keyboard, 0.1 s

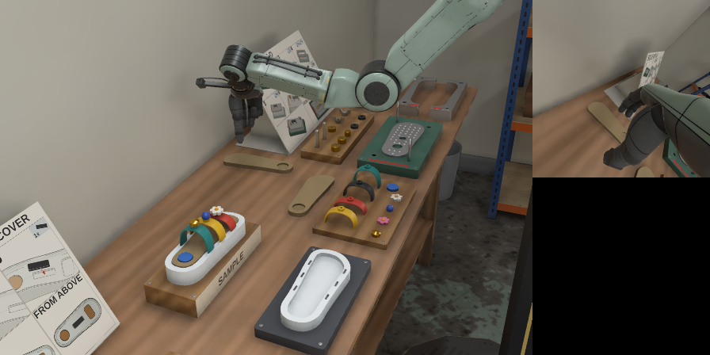R -90 717 1552, 0 100 -1, 16 1 99, 84, tips 20 5 149, 30 108 150, 8 108 150, -13 48 80. Base. Camera 879, -2 49 87, 100 4 0

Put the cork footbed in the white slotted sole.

> d5 f7 w20 e4 x1
